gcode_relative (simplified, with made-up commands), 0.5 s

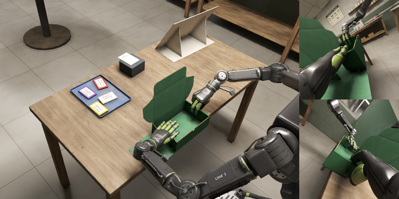R 484 -11 847, 5 38 -92, 2 92 39, 11, tips 14 31 121, 22 57 123, 4 58 124, -9 41 53, -21 42 50. L 463 223 807, -2 -52 -85, -22 83 -51, 28, tips 50 -106 74, 27 -143 97, 4 -153 102, -17 -145 97, -40 -124 84. Base. Camera -57 936 1921, 50 -53 -69, -70 -71 5

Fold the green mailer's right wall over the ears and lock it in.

T1 G91 G1 X0.1 Y0.3 Z-0.3 A0.0 B0.0 C0.0 S0.0
T2 G91 G1 X-0.3 Y0.1 Z5.9 A0.0 B0.0 C0.0 S30.0
T2 M100 (thumb) -1.1 -0.7 0.4
T2 M100 (little) 1.2 1.2 3.8
